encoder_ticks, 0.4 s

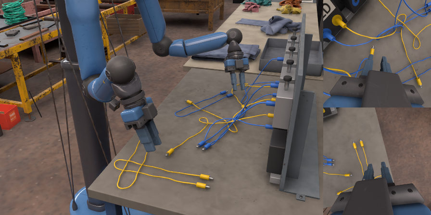R joints 42 1 124 13 -107 -31, 406 -440 173, 37 -4 -93, -9 -100 1, 24. L joints 11 9 96 29 -95 -68, 534 195 91, 24 -44 -87, -88 -47 0, 24. Torso joints 775. Base. Camera 732 -1136 681, -35 82 -46, 93 37 -4
2522,2061,3459,2199,835,1697,24,2173,2149,3144,2374,970,1278,24,775,0,0,2048

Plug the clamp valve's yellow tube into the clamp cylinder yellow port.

2522,2060,3460,2199,835,1696,24,2171,2188,3030,2377,1028,1228,24,775,0,0,2048
